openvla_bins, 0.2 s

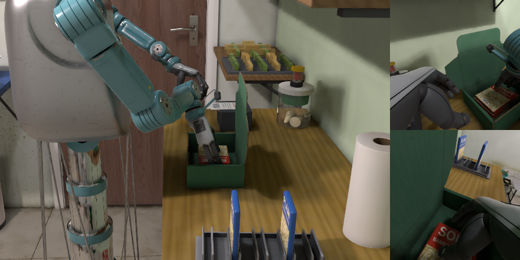R 73 82 1532, 43 74 53, 1 58 -82, 55, tips 15 11 125, 21 81 125, 4 82 125. L -10 -118 1713, 10 97 -21, -97 14 18, 44, tips 15 -17 125, 21 -76 125, 4 -76 125. Base. Camera 702, 1 -93 -37

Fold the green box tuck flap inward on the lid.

125 114 125 120 117 118 92 128 136 128 128 120 128 128 120 128 129 130 127 128 128 128 143 128 130 128 128 126 128 128 126 128 128 128 128
